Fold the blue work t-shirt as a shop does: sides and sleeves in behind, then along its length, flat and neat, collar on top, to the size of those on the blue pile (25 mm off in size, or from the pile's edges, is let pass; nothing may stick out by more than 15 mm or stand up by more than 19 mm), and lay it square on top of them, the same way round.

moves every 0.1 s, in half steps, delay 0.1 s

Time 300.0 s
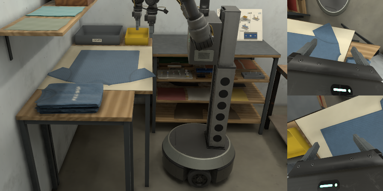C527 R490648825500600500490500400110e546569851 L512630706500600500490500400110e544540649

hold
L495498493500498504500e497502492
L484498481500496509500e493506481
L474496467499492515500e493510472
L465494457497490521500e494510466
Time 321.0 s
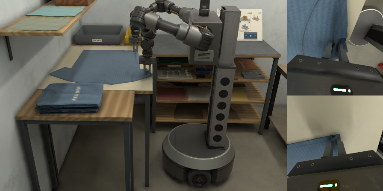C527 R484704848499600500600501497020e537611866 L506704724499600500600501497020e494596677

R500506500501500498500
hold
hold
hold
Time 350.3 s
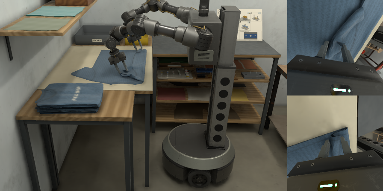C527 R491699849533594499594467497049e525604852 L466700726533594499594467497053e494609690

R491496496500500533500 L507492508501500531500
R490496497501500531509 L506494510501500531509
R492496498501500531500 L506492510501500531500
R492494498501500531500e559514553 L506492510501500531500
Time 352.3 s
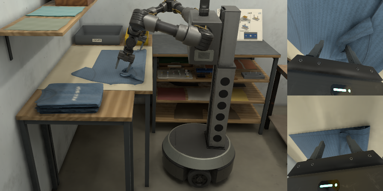C527 R482698848465594502594535497070e555613877 L460699730466594501594534497070e493600679

R480500499 L470500499
R479502501 L468500498
R479502501 L469500496
R479500501 L469500496
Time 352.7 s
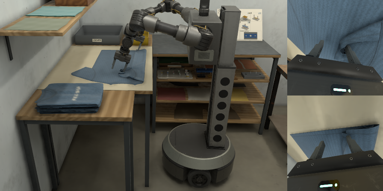C527 R478698848465594501594535497070e552613875 L453699730466594501594534498070e493602679

R479500499 L468500498
R479502499 L468500498
R479502501 L468500498
R479502501 L468500498
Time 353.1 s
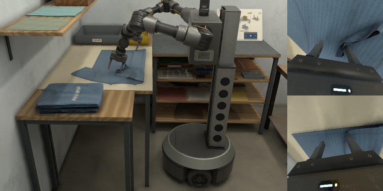C527 R474698848465594501594535497070e548613873 L447699729466594501594534498070e493603680

R479500501500500500500 L470500499
R478500500 L470500499
R478500500e484492488 L470500499
R479500499 L468498498
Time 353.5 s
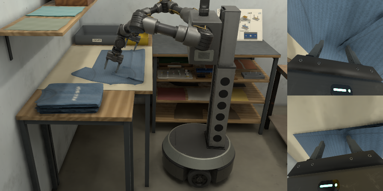C527 R469699848466594501594534497070e545613871 L441699729466594501594534497070e492605682

R478490500501500498500 L475490497499500497500
R475480501501500494500 L483480498500500496500
R466470501500500491500 L486470502500500491500
R462464502499500488500 L482464500501500489500
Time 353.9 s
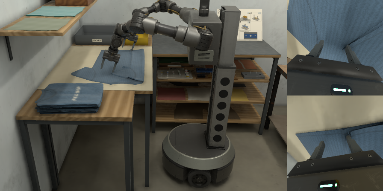C527 R465696848468595501595532497070e540610867 L436696729468595501595532497070e493605684

R456458499499500488500 L478460500499500488500
R453456500501500489500 L477458498499500488500e508504530
R453458500501500489500 L479458501499500488500
R459462502501500489500 L481462498501500489500
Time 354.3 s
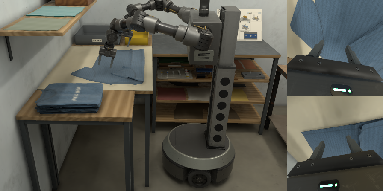C527 R456688848476597501597524497070e530605857 L432688729476597501597524497070e495605690

R464466501501500489500 L484468501500500491500
R473472500500500491500 L487472500499500493500
R483484498 L495484502500500496500
L497492501
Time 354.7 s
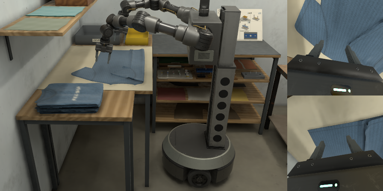C527 R449682849483598500598517497070e522603847 L429682729483598501598517497070e497607698

hold
hold
hold
L501500498
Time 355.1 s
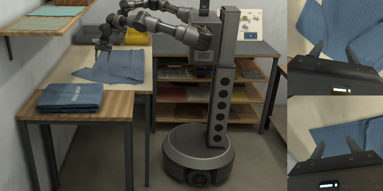C527 R449682849483598500598517497070e522603847 L429682729483599501598517497070e497607699

R501498498 L504500497 B501500500
R504498497 L506500496 B503500499
R508498497 L508500497 B504500498
R510500498 L508500497 B505500498
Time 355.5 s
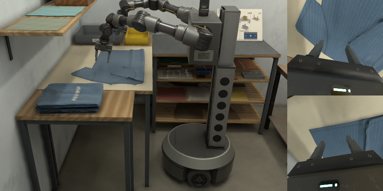C527 R449682849483598501598517497070e522603848 L429682729483599501598517497070e496606697

R512500497 L512500497 B506500498
R513500495 L516500494 B507500497
R514500494 L518500491 B509500497
R515500492 L520500490500498500500 B510500497
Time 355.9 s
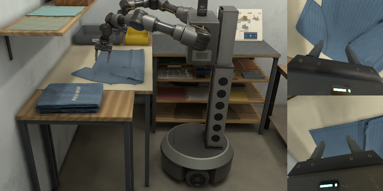C527 R449682849482598501598518496070e522602851 L429682730483598501598517496070e492603693

R516500490500498500500 L522500491 B511500496
R519500489 L525500490 B512500495
R522500491500498500500 L528498489 B513500495
R521500488 L528500487500498500500 B513500496
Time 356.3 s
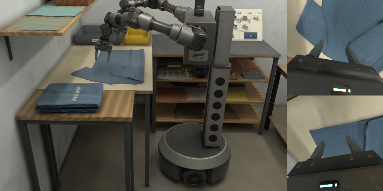C527 R449682850482598501598518496070e521602856 L428682730482598501598518496070e485599688

R522500486500498500500 L530500483 B514500495
R521498484 L530500483501498498500 B515500495
R525500485500498500500 L532500484501498498500 B516500494
R525500485 L533500482 B517500494
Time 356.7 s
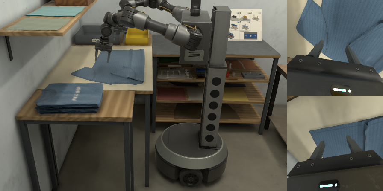C527 R449682850482598501598518496070e520601861 L428682730483598501598517496070e477597682

R525500485500498500500e514492511 L535500483498498499500 B517500494
R524500483500496500500 L534500481498496499500e496498467 B517500494
R525500481 L536500480 B517500494
R527500482 L536500480 B518500494
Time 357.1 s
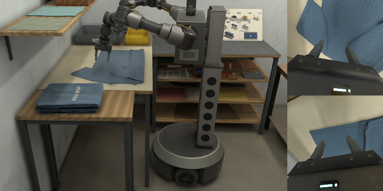C527 R449682850482598501598518496070e519600866 L428682730483598501598517496070e469596678

R526500483498498499500 L536500480500498500500 B518500494
R526500483498496499500 L535500482500496500500 B517500494
R524500483 L537500482 B517500494
R527498482500498500500 L535498482 B517500494
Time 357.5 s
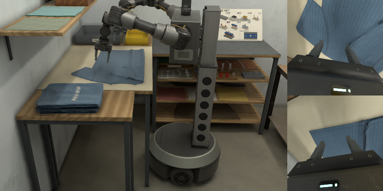C527 R449682850482598501598518496070e517600870 L428682730482598501598518496070e460594675

R524498483501498498500 L535498479501498498500 B517500494
R523500484501496498500 L534500481 B516500494
R521500484 L533500482500496500500 B516500494
R523500484500498500500 L531500482 B516500495
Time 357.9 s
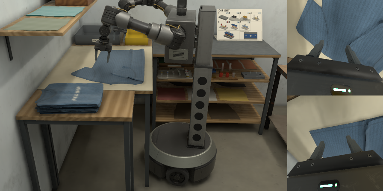C527 R449682850483598501598517496070e515600874 L428682730483598501598517496070e452593673

R521500484500498500500 L530500483 B515500495
R519500484 L528500483500498500500 B514500495
R519498484500498500500 L527500484 B513500495
R516498485500498500500 L525500485501498498500 B512500496
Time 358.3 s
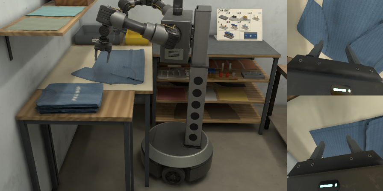C527 R449682849482598501598518496070e512600877 L428682730482598501598518496070e446593672

R515500487500496500500 L524500487499498497500 B511500496
R512500488 L522500486 B510500497
R511500490 L519500487500498500500 B509500497
R511500492 L517500488 B508500497
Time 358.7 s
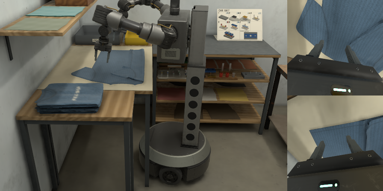C527 R448682849482598501598518496070e510600879 L428682730483599501598517497070e441592672

R511500492498498499500 L513498491500498500500 B506500498
R508498493 L511498492 B505500499
R505498494 L510498494 B504500499
L507500495 B503500499
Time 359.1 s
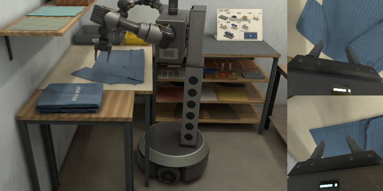C527 R448682849483598500598517497070e510600880 L428682729483599501598517497070e439592672

R500500496 L504500497500498500500
R497500496e497492496 L502500496
R499500497
hold
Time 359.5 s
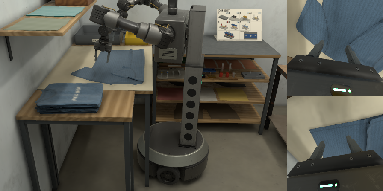C527 R448682848483598501598517497070e509599880 L428682729483599501598517498070e438592672

hold
hold
R488504501500500500475 L494508499500500500475
R477506502501500498500 L487516498499500497500e500500504
R465510503500500496500 L480526499500500496500e501498507
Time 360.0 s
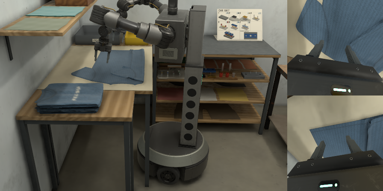C527 R446682849483599501598517497053e507600879 L427683728483599501599517498057e438593672

R461514503500500496500 L476528499500500496500e498504508
R457516506500500496500 L471530500500500496500
R457518506500500496500 L467530500500500496500
R455518505500500496500 L462532500500502496500
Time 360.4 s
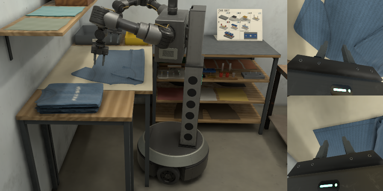C527 R437685850487599500599513497045e500601874 L421689728487599500599513498045e437595673

R454520504500500496500 L456532499500500496500
R455522505501500494500 L452530499501500494500
R457524506501500494500 L447528499501500494500
R461524503500500496500 L445526500501500494500e491534514
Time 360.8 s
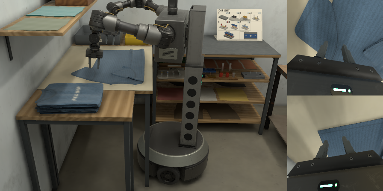C527 R428690851491600500600509497045e491604867 L412695728491600500600509497045e435601675

R463524502500500496500 L442522501500500496500
R468524502501500494500 L442518501500500496500
R471524504501500494500 L440514500500502496500
R474524503500500496500 L438512499500502496500
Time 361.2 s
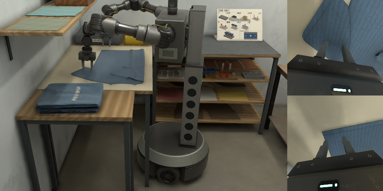C527 R421695851495600500600505497045e483607860 L400700728495600500600505497045e434607681

R479522501500500496500 L440508500500500496500
R484520501500500496500 L446506501500500496500
R488518501 L449504500500500496500
R491516500501500498500 L455502501499500497500
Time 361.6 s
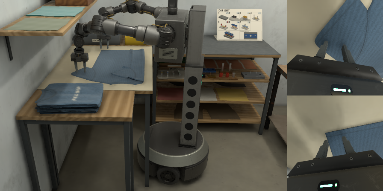C527 R418699852499600500600501497045e478611854 L389701729499600500600501496045e435611691

R493512501501500498500 L464502501
R496508500 L479500501
R500504500501500498500 L491498500500500500500
hold
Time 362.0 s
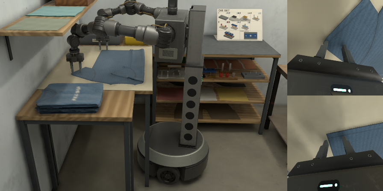C527 R417701852500600500600500497045e476613852 L384701729500600500600500496045e436614697

hold
hold
L500502500
R503504499 L500504500
R503506499 L501508498
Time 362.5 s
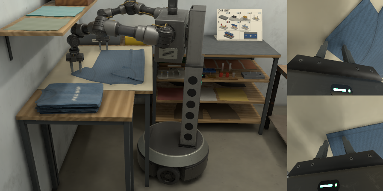C527 R417701852500600500600500497045e476613852 L384701729500600500600500496045e436614698

R503508499 L501508498
R503508499 L500508500
R504508500 L500508500
R504506502 L500506500
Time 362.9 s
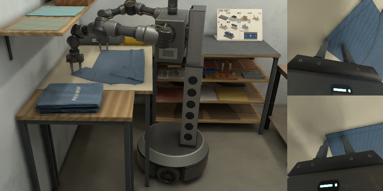C527 R417703852500600500600500497045e476614853 L384703729500600500600500496045e436616698

R502504501 L500504500
L500502500
hold
hold
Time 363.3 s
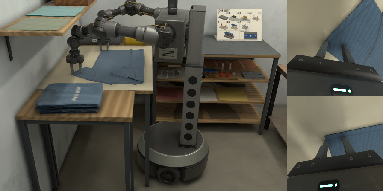C527 R418704852500600500600500497045e476614853 L384704729500600500600500496045e436616698

hold
R500502500 L500502500
R501506498 L500504500
R501508498
R500508500 L500506500
R500508500
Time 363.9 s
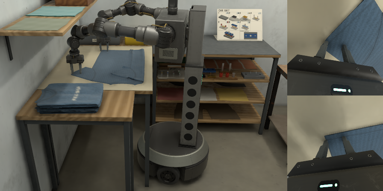C527 R418704852500600500600500497045e476615853 L384704729500600500600500496045e436616698

hold
hold
L500506500
hold
L500508500
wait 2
R500508500498500499495 L502506501500500500495
R503508499 L504506500
